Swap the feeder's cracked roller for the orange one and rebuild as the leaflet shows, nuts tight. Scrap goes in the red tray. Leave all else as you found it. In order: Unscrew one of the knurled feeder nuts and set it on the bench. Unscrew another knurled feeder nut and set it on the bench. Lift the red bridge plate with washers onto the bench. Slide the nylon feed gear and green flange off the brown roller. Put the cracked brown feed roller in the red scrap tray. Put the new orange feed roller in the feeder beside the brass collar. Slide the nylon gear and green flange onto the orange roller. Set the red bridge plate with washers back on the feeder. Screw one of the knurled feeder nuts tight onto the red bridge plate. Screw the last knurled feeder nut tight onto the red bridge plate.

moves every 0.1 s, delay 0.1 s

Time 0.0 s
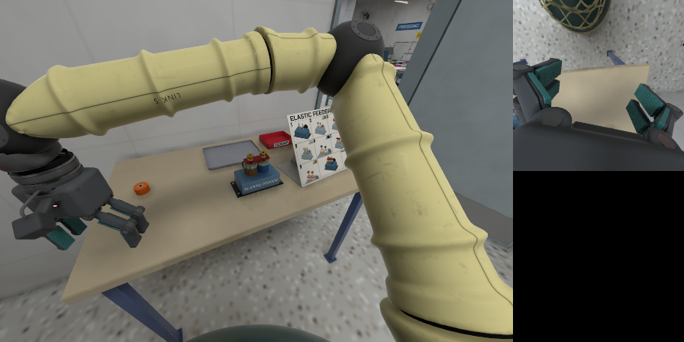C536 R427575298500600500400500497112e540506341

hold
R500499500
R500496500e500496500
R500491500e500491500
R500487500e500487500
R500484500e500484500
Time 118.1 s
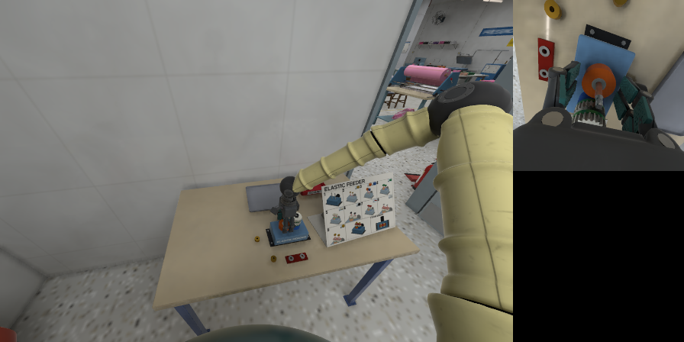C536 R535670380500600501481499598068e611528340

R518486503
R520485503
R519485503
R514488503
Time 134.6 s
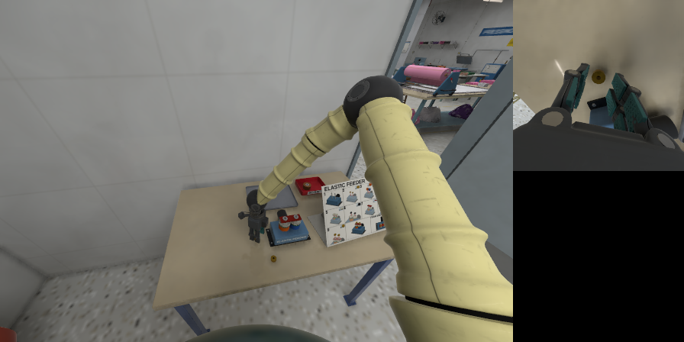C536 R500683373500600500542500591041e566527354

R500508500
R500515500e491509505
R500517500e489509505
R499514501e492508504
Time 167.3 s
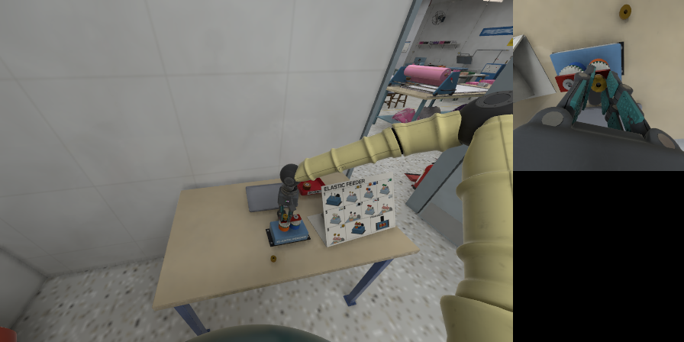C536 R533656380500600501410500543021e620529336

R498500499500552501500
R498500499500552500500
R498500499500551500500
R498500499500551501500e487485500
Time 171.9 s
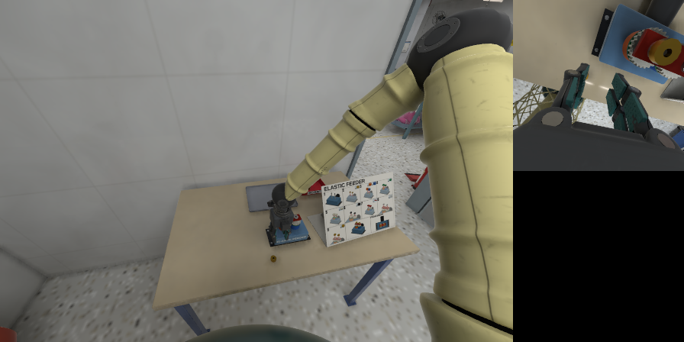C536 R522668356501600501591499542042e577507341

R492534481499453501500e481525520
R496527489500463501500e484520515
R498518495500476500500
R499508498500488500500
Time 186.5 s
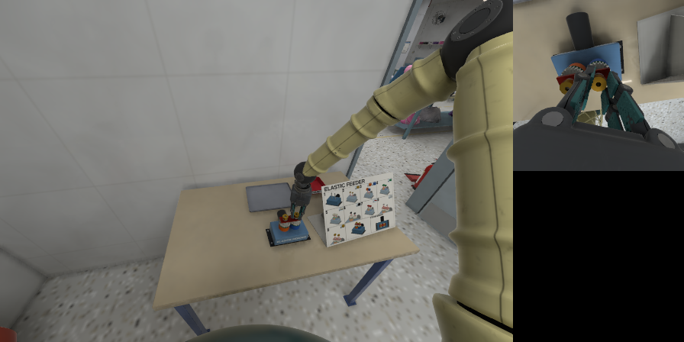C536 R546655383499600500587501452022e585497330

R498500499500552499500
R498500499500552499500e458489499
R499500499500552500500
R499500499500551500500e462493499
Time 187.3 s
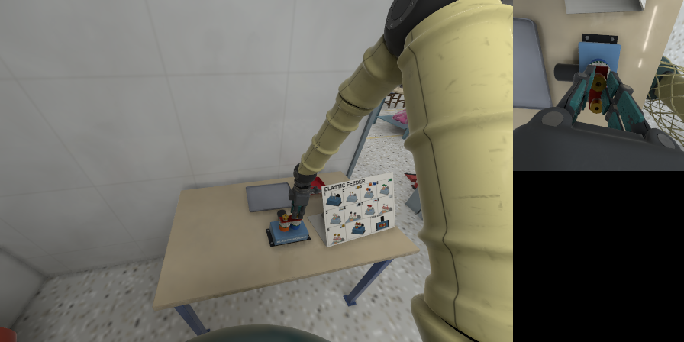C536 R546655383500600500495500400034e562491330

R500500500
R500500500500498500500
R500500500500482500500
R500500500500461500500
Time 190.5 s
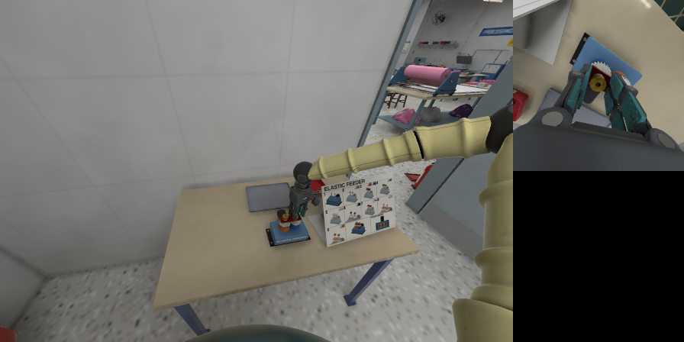C536 R546655382500600500411500454033e632533329

R499500500
hold
hold
hold
R499500499500521500500
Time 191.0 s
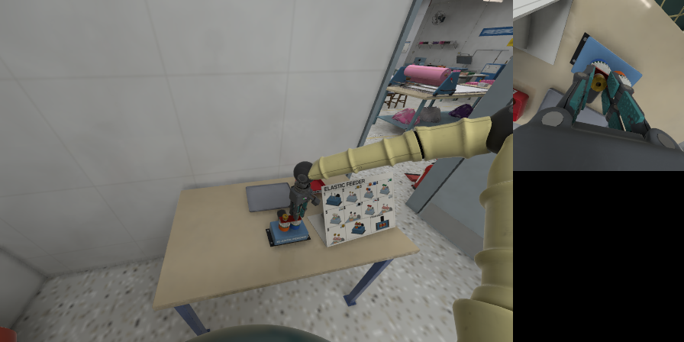C536 R546655383500600500411500455024e632533329

R499500499500542500500
R499500499500549500500
R499500500500550500500
R499500500500551500500
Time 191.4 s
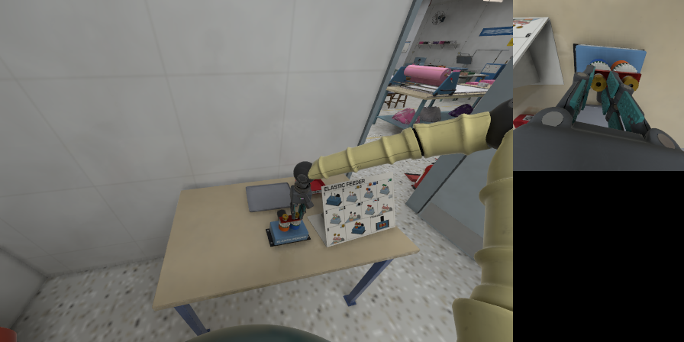C536 R546655383500600500402500522023e629529329

R499500500500550500500
R499500500501550500500
R499500499501552500500e486484501
R499500499500553500500
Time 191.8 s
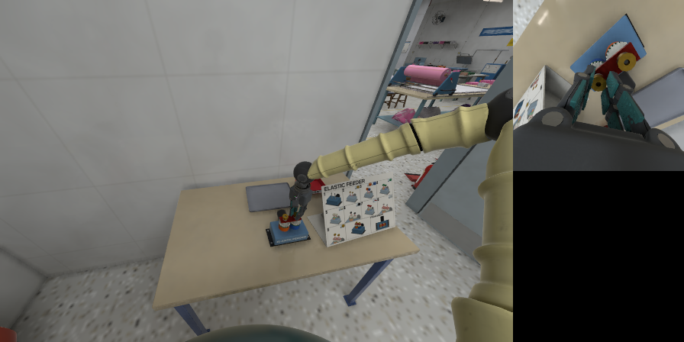C536 R546655383500600501446499584022e624523329

R499500500500553500500
R499500500500552500500e483482501
R499500500500552500500
R499500499500553500500
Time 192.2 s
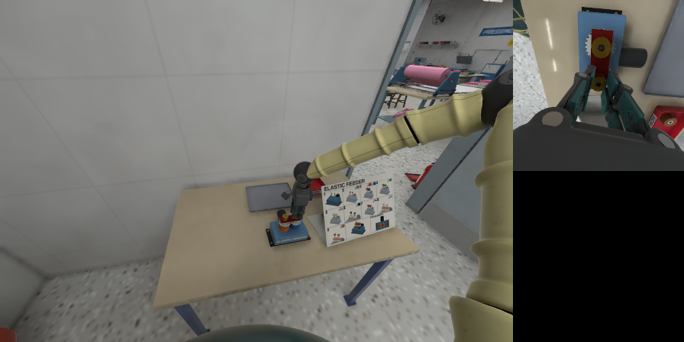C536 R546655383500600500524500597022e617516330

R499500499500553500500e477481501
R499500499500552500500
R499500499500552500500
R499500499500552499500e468479502
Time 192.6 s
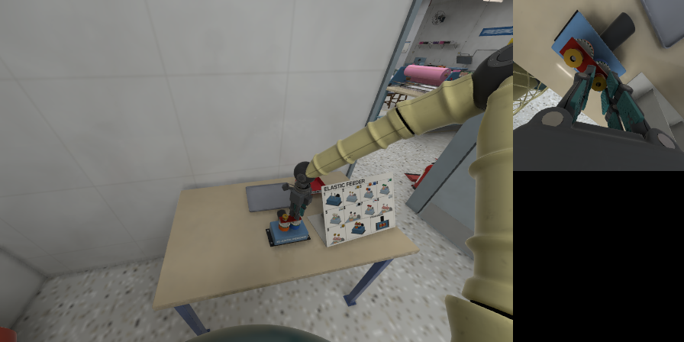C536 R546655383499600500587500550022e608508330

R499500499500553499500
R498500499500552500500e462480501
R499500499500552500500
R499500499500553499500
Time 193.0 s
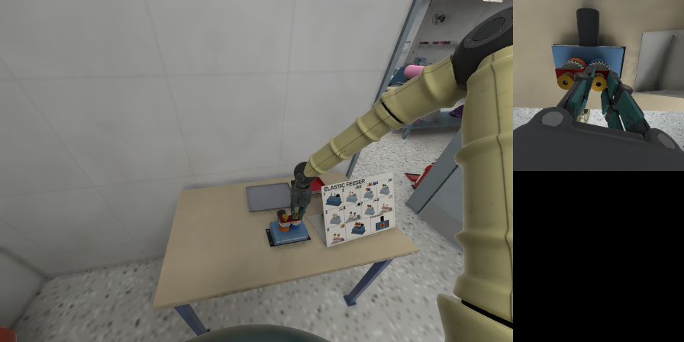C536 R546655383499600501596501472022e592500330

R499500499500552499500e457484501
R498500499500552499500
R498500499499552499500
R499500499499552500500e460491499
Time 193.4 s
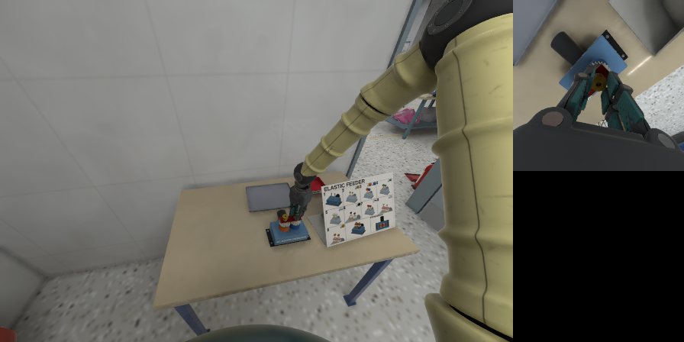C536 R546656383500600501547501411022e576494331

R499500499500552500500
R499500499500537499500
R499500499500515499512
hold
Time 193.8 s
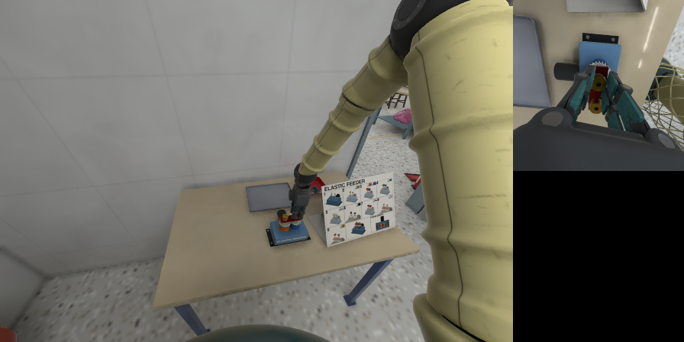C536 R546655383500600501494501400022e564491330

hold
R499500500
R499500500500498500500
R499500500500483500500
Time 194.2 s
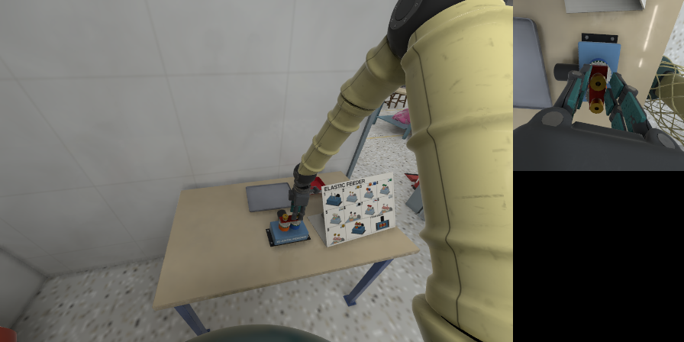C536 R546656383500600501496501400034e564491330

R500500500500463500500
R501500500499451500500
R501500500500447500500
R500500500500447500500
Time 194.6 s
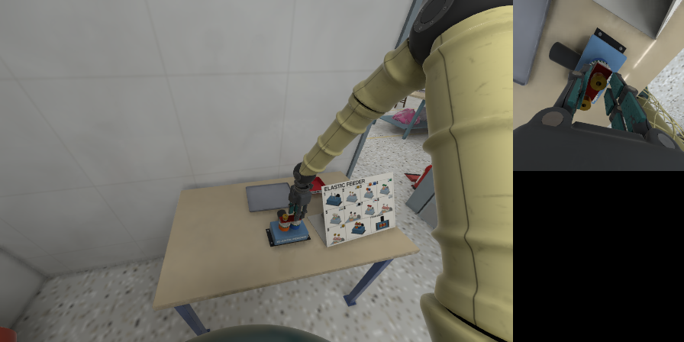C536 R546656383500600500559500419034e578494330

R499499500500448500500e537513501
R499499500500448500500
R500500500500448500500
R500501500500448500500e538519500
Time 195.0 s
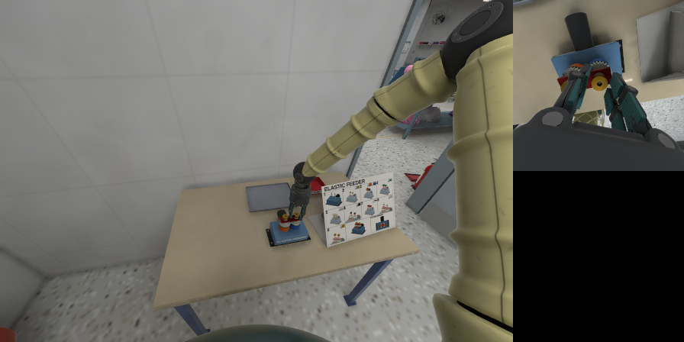C536 R546656383500600500599500487034e595501331

R500500500500448500500
R499500499500448500500e532520499
R499500500500448500500
R500500500499448500500
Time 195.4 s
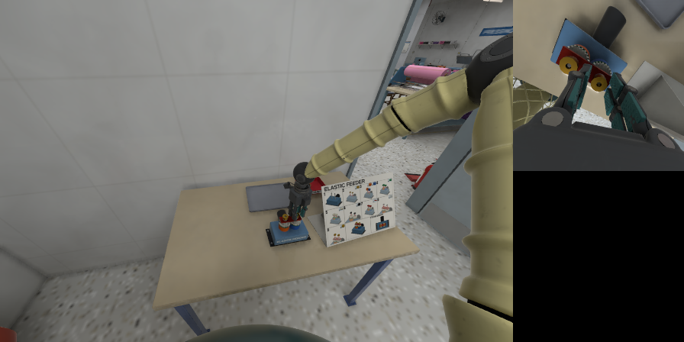C536 R546656383500600501578499562034e609510330

R500500500499448500500e525520499
R500500500500448500500
R499500499500447500500
R499500499500448500500
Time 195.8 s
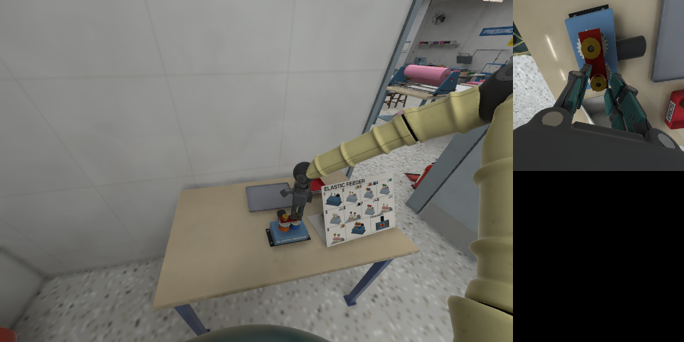C536 R546655383500600501509499600034e620519330

R500500500499448500500
R500500501499447500500e513514499
R499500500500447500500
R499500499500449500500
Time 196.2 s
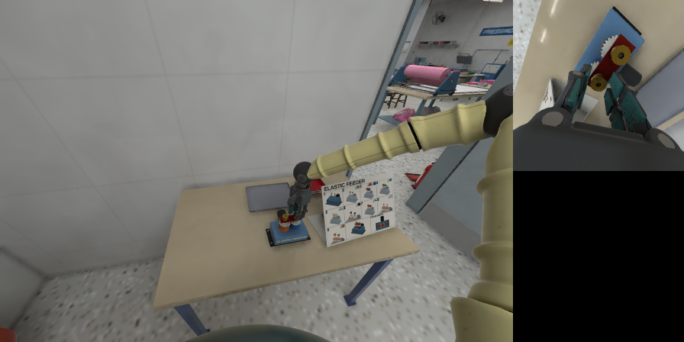C536 R546655383500600500435500576034e626525329

R499500499500450500500
R500500500500450500500
R500500500500450500500
R500500499500450500500
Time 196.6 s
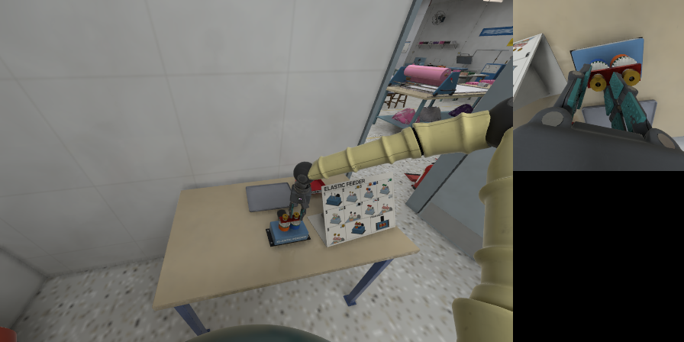C536 R546655382500600501400500509034e631531329

R499500500500450500500
R499499500500460499500
R499500500500480500500
R499500500500495500478
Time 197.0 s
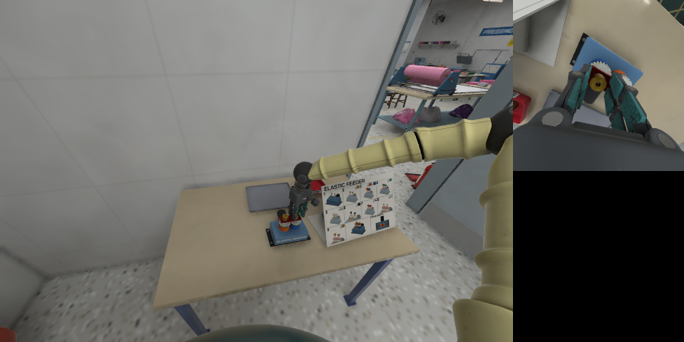C536 R546655382500600501411500454034e633534328

R500500500
hold
R499500499
hold
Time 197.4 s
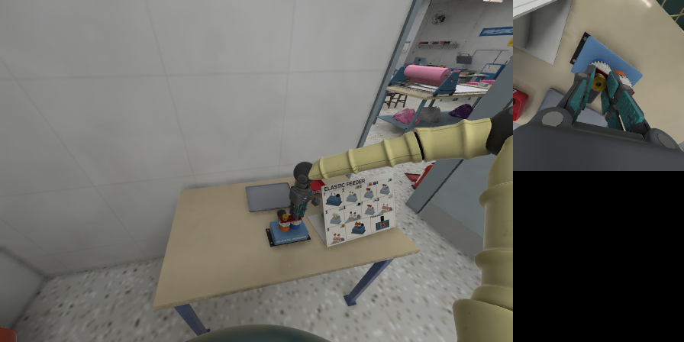C536 R546655383500600501411500454022e633534328

hold
R499500499500521500500
R499500499500542500500
R499500499500550500500
R499500499500551501500e491488501
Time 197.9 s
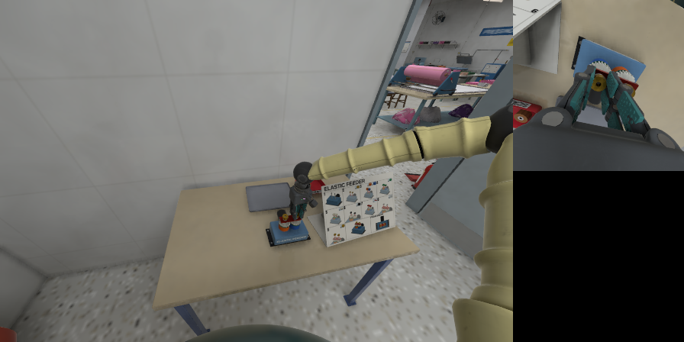C536 R546655383500600501400500493022e631531329

R499500499500551501500
R499500499500551500500
R499500499500551500500
R499500499500552500500
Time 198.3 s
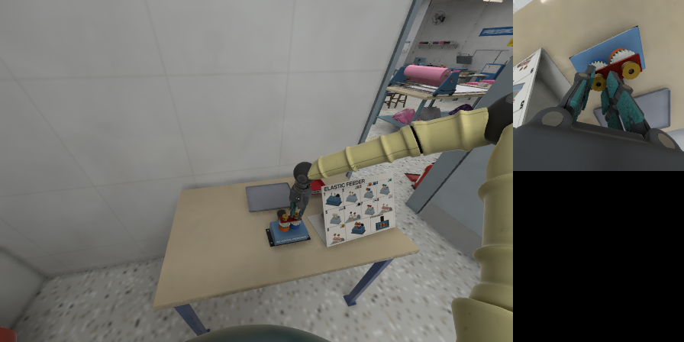C536 R546656383500600500424500565022e626526329

R499500499500553500500
R499500499500553500500e485484501
R499500499500553500500
R499500499501553500500
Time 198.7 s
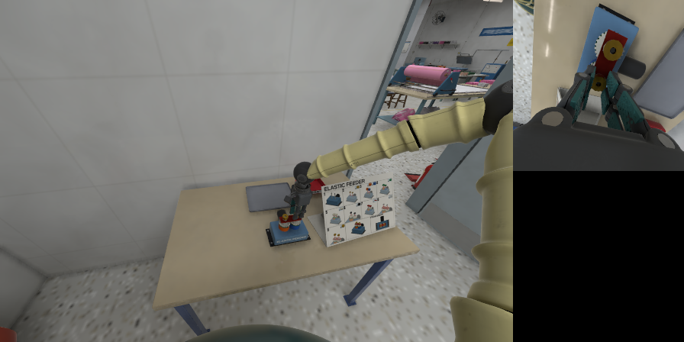C536 R546656383500600500494500600022e620519330

R499500499501553500500
R499500499500553500500e477480502
R499500499500553500500
R499500499500553500500
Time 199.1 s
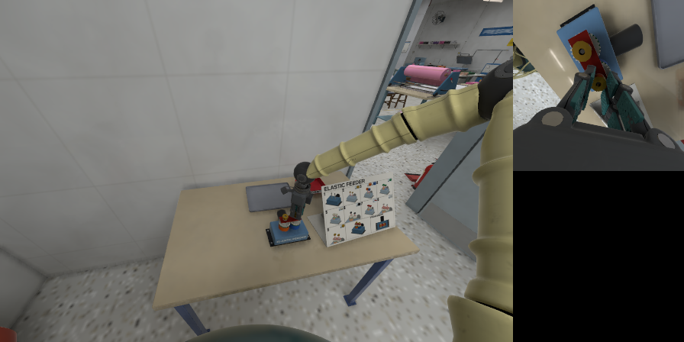C536 R546656383500600500568500573021e611512330

R499500499500552500500e470480501
R499500499500552500500
R499500499500553499500
R499500499500553499500e461480501
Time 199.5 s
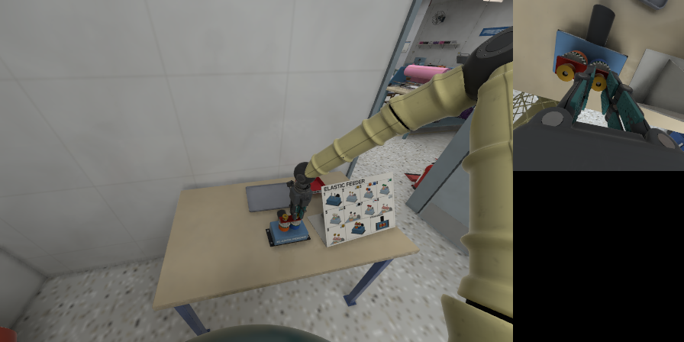C536 R546656383500600501600500502021e598503331

R499500499500552500500
R499500499500552500500e459483500
R499500499500553500500
R499500499500553499500
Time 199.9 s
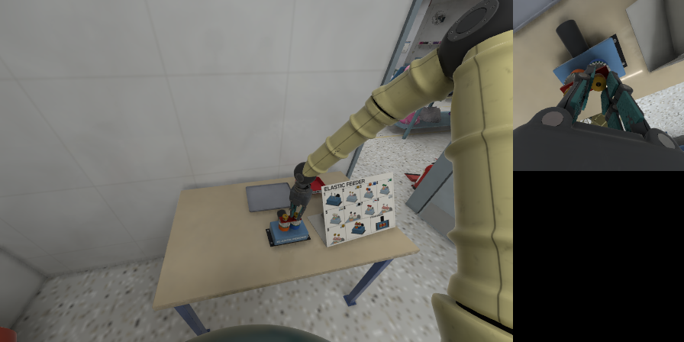C536 R546656383499600501571501429021e582496331

R499500499500552499500
R499500499500551500500e461491499
R499500499499536500500
R499500499499515499512
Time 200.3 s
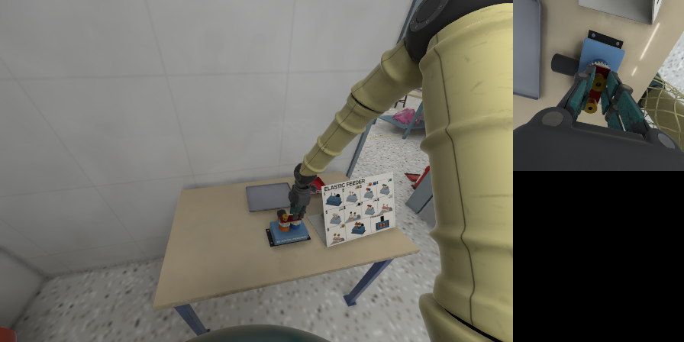C536 R546656383499600501502501400021e568492330

hold
R499500499500500500500
hold
R500499500500499500500
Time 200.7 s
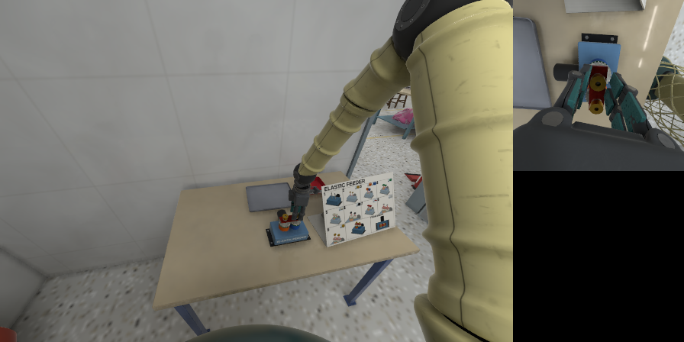C536 R546656383500600501495501400034e566492330

R500500500500484500500
R500500500500462500500
R500500500499450500500
R500500500500448500500e537510501
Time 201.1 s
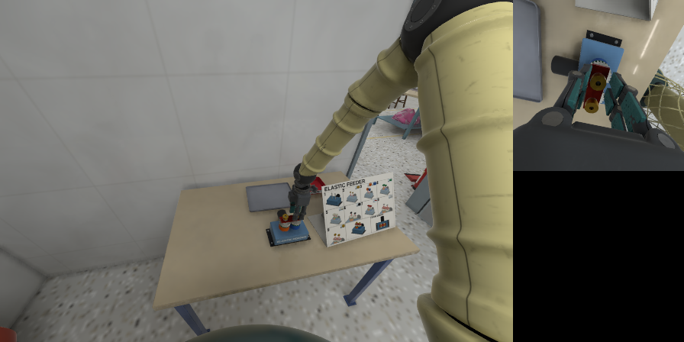C536 R546656383500600500532500405034e577494331

R500500500500448500500
R499499500500448500500e538514500
R499500500500448500500
R500501500500448500500
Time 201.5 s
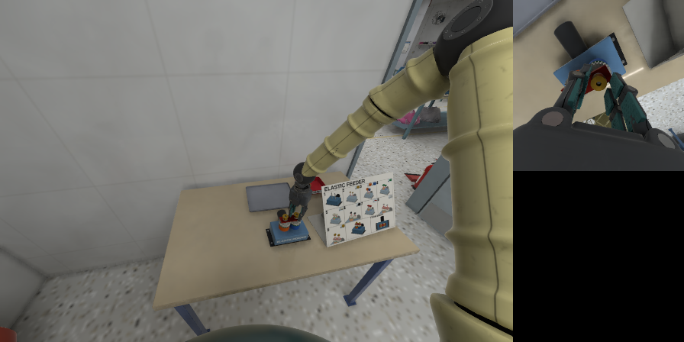C536 R546656383500600500591500457034e593500331

R500500500500448500500e537520500
R500500500500448500500
R500500499500448500500e531520499
R500500499499447500500
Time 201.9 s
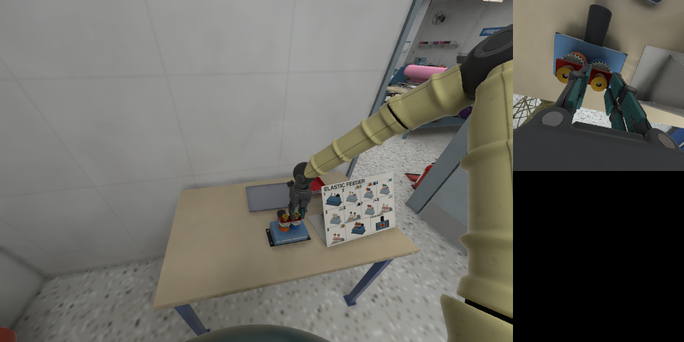C536 R546656383500600501593499536034e608509331

R500500500499447500500
R500500500500448500500e522518499
R499500500500448500500
R499500500500448500500
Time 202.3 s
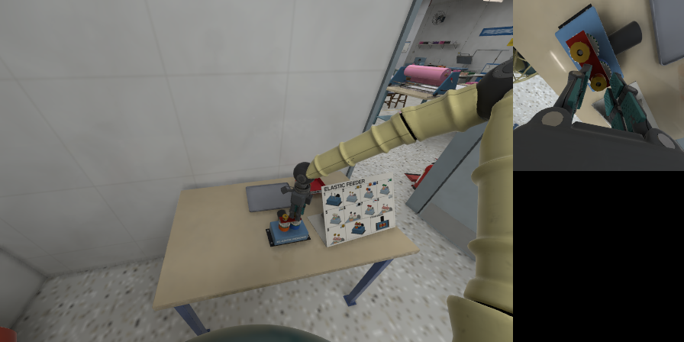C536 R546656382500600501538499592034e618518330

R499500500500448500500
R500500500500448500500
R500500499499448500500
R499500499499447500500
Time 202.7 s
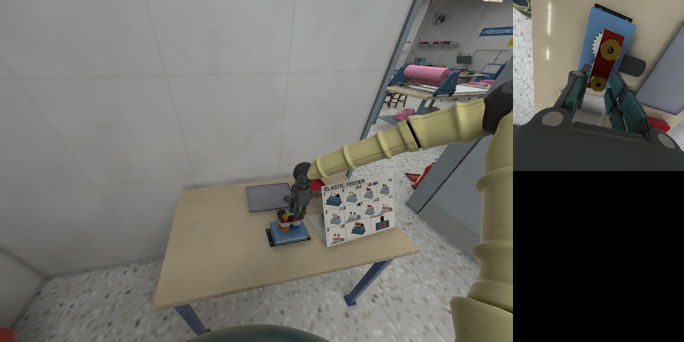C536 R546656382500600501461499592034e626525329

R499500500500448500500
R500500500500449500500
R500500500500450500500
R500500499500451500500
